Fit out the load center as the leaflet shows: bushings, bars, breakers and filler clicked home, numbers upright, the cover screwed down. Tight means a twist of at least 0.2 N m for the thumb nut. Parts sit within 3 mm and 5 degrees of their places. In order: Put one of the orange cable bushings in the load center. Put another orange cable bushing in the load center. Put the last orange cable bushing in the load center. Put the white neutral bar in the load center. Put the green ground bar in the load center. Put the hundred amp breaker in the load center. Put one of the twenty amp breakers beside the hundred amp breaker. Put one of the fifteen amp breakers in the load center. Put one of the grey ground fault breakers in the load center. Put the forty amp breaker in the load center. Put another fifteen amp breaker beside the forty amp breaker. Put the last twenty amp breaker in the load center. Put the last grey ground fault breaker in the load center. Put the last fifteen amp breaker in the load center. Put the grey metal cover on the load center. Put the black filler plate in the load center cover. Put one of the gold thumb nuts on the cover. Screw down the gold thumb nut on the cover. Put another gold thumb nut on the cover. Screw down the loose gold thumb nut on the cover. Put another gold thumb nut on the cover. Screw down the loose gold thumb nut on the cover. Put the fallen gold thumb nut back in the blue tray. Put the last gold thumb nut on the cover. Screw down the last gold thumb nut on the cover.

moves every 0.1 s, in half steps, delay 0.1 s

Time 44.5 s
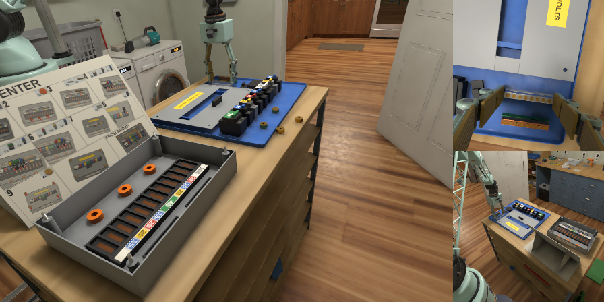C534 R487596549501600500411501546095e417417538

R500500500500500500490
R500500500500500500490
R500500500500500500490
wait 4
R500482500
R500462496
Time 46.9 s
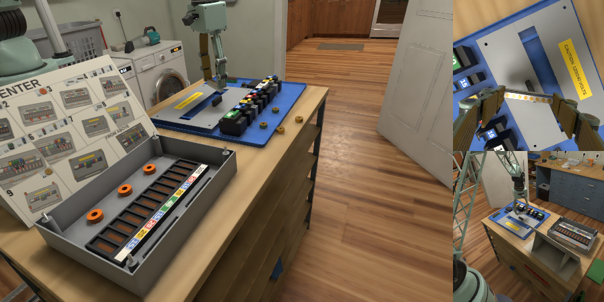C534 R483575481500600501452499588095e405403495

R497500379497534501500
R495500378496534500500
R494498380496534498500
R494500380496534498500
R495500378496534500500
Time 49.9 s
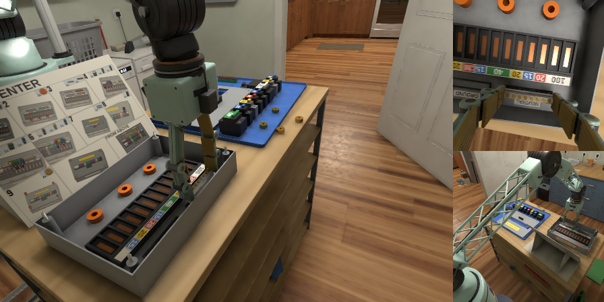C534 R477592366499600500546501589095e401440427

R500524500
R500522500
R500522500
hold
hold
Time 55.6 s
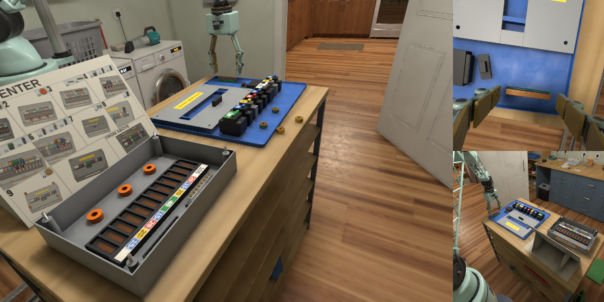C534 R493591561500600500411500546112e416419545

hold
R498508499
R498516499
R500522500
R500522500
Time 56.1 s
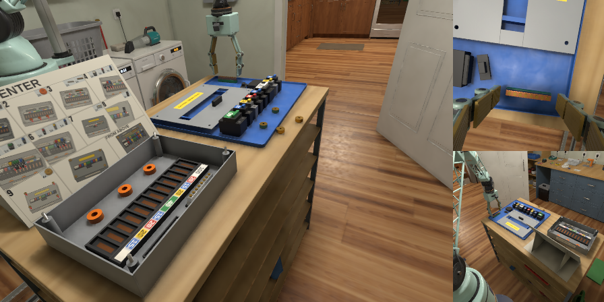C534 R493593561500600500411500547112e417420544

R500518500
R500512500
hold
R500502500
R500502500500500500460
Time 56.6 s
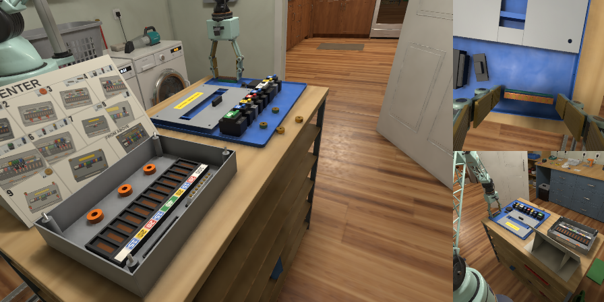C534 R493596561500600500411500547112e419422545

R500500500500500500460
R500500500500500500460
hold
hold
hold
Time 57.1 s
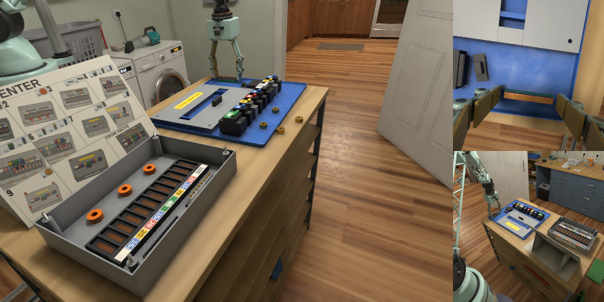C534 R493596561500600500411500547112e419422545

hold
R500500500500500500460
R500500500500500500490
R500500500500500500490
R500500500500500500490
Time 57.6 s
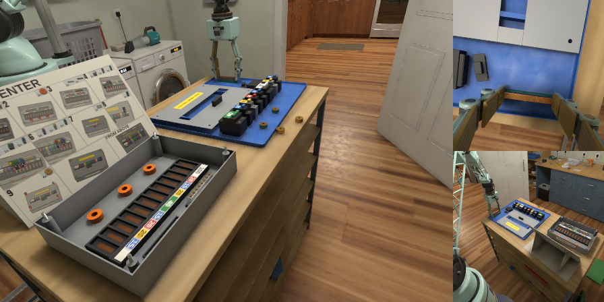C534 R493596561500600500411500547095e419422545

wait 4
R500484500
R499462497
R497432483500502500500
R495416464
R490420436501506503500
R489436411501510503500
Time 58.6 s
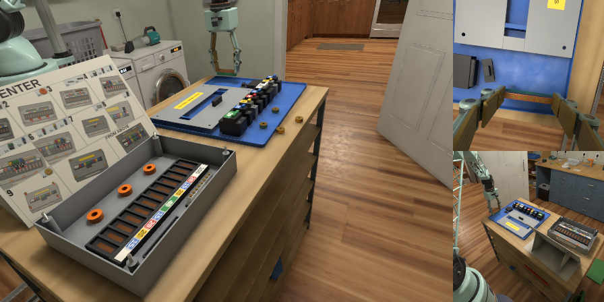C534 R493585558501600500412501547095e413414542

R486462392501514503500
R485478385499518502500
R486490383497520501500
R484498382496522503500
R484500382496524503500
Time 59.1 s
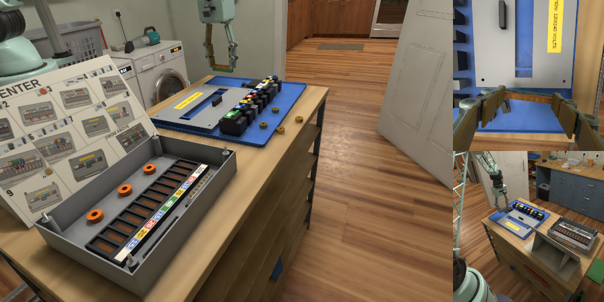C534 R489575532501600501419500558095e407405525

R484500382497526501500
R484500382497528501500
R484498382497528501500
R484500382497526501500
R483500384497526501500
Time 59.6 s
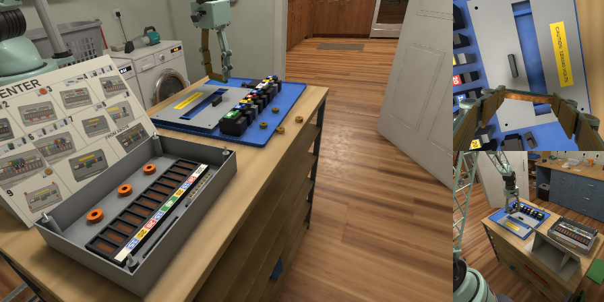C534 R485575502500600501435499576095e406403507

R483500384497528501500
R483500384497528501500
R483500384496526500500
R486500383496526500500
R486500383497526501500
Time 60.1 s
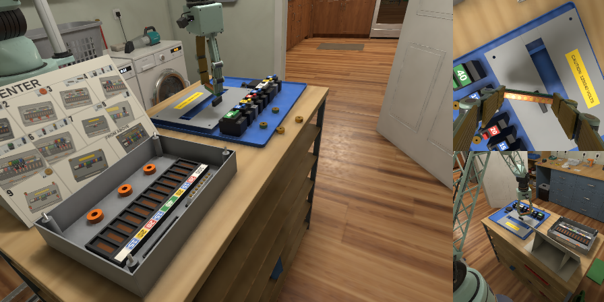C534 R480575472500600501454499589095e403403489

R486500383497526501500
R484500382497526501500
R483500384496528500500
R484500382496528500500
R483500384496526500500
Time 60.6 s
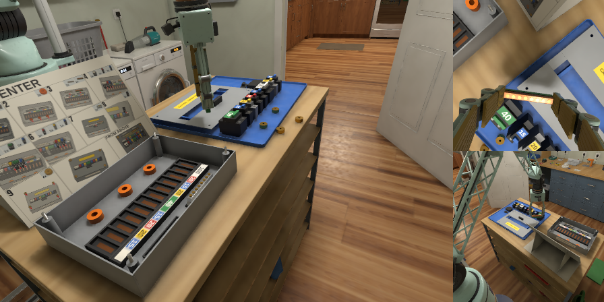C534 R476575442500600501477499597095e400406471

R486500383496526500500
R486500383497526501500
R484500382498528499500
R483500384496528498500
R483500384496526498500
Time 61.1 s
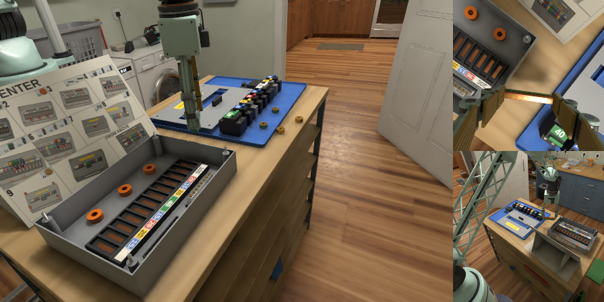C534 R472575412499600501501499600095e397411454

R485500385496526500500
R486500383497526501500
R484502382496526500500
R484500382496526498500
R483502384496524498500
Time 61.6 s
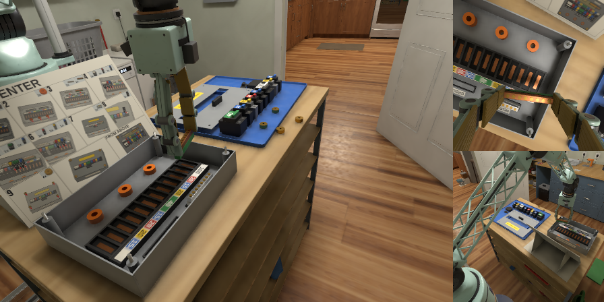C534 R468575382499600501525499597095e393419437

R486500383496522498500
R485504385496518500500
R485510385496514500500
R485520389496512498500
R488532406496508498500
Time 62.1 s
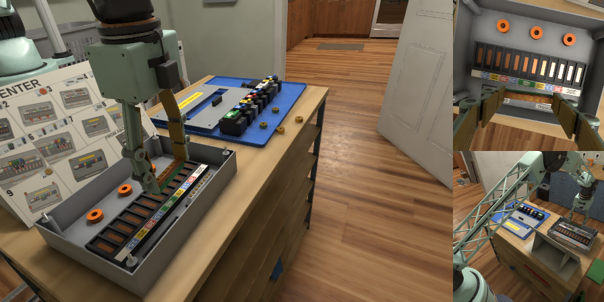C534 R463575352499600501542499591095e390431421

R491542425496504498500
R495550454496502498500
R498550475
R502540492
R502528501
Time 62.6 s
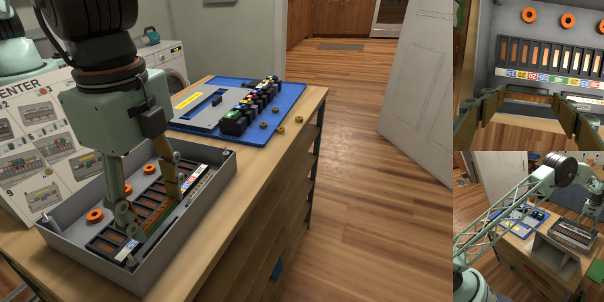C534 R461586335499600501546499589095e389445409

R501512503
hold
R500500500
hold
hold
